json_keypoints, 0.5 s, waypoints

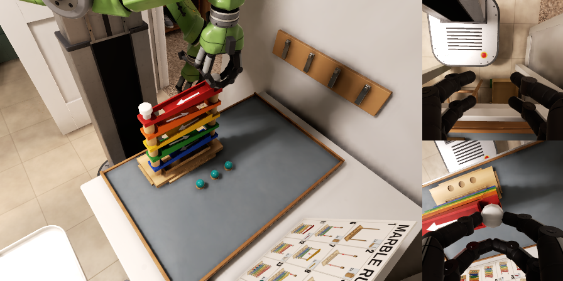R 357 102 1047, 0 0 -100, 30 95 0, 21, tips 19 -18 146, 18 18 145, -18 5 141, -18 -5 141. L 136 186 811, -9 0 -100, 1 100 0, 44, tips 19 30 146, 18 -30 147, -18 -30 146, -18 30 147. Base. Camera 752 -263 1446, -48 44 -76, 62 78 6
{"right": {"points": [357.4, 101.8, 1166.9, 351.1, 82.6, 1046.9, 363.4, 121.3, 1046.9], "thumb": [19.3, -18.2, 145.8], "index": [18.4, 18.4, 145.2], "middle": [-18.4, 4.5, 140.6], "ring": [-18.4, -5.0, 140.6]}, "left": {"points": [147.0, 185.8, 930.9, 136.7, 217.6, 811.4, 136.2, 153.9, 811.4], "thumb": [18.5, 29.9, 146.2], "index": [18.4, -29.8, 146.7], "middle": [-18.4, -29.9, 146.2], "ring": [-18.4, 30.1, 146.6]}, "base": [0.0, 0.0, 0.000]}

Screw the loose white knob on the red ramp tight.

{"right": {"points": [354.7, 97.9, 1167.6, 347.6, 86.9, 1047.6, 361.4, 108.7, 1047.6], "thumb": [18.8, 13.9, 128.8], "index": [16.4, -25.6, 116.1], "middle": [-18.4, -23.3, 121.3], "ring": [-18.4, 23.1, 121.7]}, "left": {"points": [146.6, 185.7, 931.1, 136.6, 217.4, 811.6, 136.1, 154.1, 811.6], "thumb": [18.5, 30.0, 146.2], "index": [18.4, -29.9, 146.6], "middle": [-18.4, -30.0, 146.2], "ring": [-18.4, 30.2, 146.5]}, "base": [0.0, 0.1, 0.000]}
